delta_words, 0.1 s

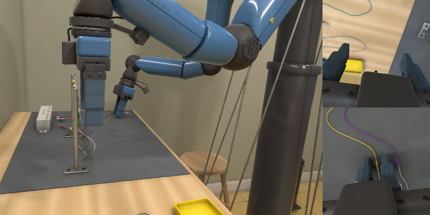R -168 303 1138, -26 96 -14, -47 0 88, 20. L -115 120 459, 0 100 0, -33 0 94, 94. Base. Camera 319, 1 23 97, 100 -6 0

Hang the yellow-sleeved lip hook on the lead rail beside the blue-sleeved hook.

R down 1 tipaway 0 close 20 B500500500
